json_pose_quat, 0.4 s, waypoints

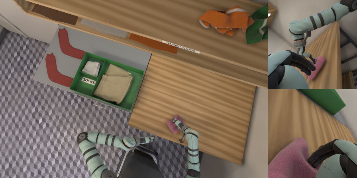R 563 -94 807, 0 0 -100, 59 81 0, 32, tips 12 18 104, 17 62 105, 4 63 105. L 380 73 877, 20 -32 -93, -50 78 -37, 52, tips 12 -7 105, 18 -72 105, 3 -72 105. Base. Camera 455 220 2073, 19 8 -98, 38 -93 0
{"right": {"position": [0.563, -0.094, 0.807], "rotation": [0.002, 0.312, 0.950, -0.001], "gripper": 0.032, "thumb": [0.012, 0.018, 0.104], "index": [0.017, 0.062, 0.105], "middle": [0.004, 0.063, 0.105]}, "left": {"position": [0.380, 0.073, 0.877], "rotation": [0.053, -0.277, 0.942, -0.183], "gripper": 0.052, "thumb": [0.012, -0.007, 0.105], "index": [0.018, -0.072, 0.105], "middle": [0.003, -0.072, 0.105]}, "base": [0.000, 0.000, 0.000]}

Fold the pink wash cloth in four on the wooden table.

{"right": {"position": [0.553, -0.090, 0.805], "rotation": [0.002, 0.397, 0.918, -0.002], "thumb": [0.013, 0.016, 0.104], "index": [0.017, 0.061, 0.105], "middle": [0.004, 0.061, 0.105]}, "left": {"thumb": [0.012, -0.008, 0.105], "index": [0.018, -0.071, 0.105], "middle": [0.004, -0.072, 0.105]}}
